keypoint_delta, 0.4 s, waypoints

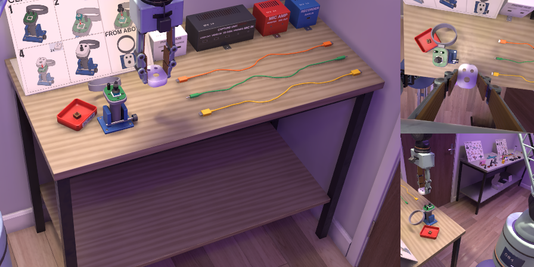R -42 1147 1458, 1 100 1, 90 -1 43, 56. Base. Camera 1342, 5 69 73, 100 -7 0

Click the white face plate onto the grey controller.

R412496492505500502489502494 B500500500
